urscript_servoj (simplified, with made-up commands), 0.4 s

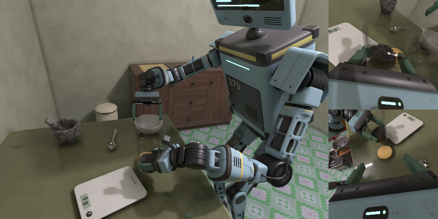R joints 78 29 -54 92 -96 61 -32, 563 -24 941, 16 76 -63, 98 -22 -1, 110. L joints 40 16 -7 98 -124 60 -38, 599 170 869, 62 -64 -45, -71 -70 1, 85. Torso joints 436. Camera 718 736 1374, -26 -85 -45, -96 28 3
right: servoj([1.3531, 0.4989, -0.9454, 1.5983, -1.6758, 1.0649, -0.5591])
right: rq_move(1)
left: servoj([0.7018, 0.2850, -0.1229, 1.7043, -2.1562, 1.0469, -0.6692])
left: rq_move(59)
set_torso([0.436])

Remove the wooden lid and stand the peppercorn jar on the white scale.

right: servoj([1.3546, 0.4994, -0.9442, 1.5994, -1.6731, 1.0677, -0.5602])
left: servoj([0.8788, 0.2103, -0.1136, 1.4381, -2.3561, 0.8996, -0.5644])
left: rq_move(82)
